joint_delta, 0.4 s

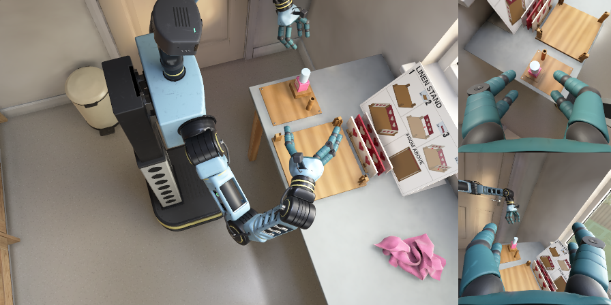R joints 16 52 53 116 -54 89 -132, 347 -334 537, 54 84 -7, 78 -47 41, 112, tips 19 -66 131, 19 66 131, -19 66 131, -19 -66 131. L joints 74 53 -61 104 -88 73 -104, 534 132 284, 29 -51 -81, -88 -48 -1, 56, tips 19 36 131, 19 -36 131, -19 -36 131, -19 36 131. Torso joints 741. Base. Camera -4 -662 1475, 12 34 -93, 95 -31 1

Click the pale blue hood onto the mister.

L507504507499512513497500t500501500i500500500m500500500r500500500 B500500500
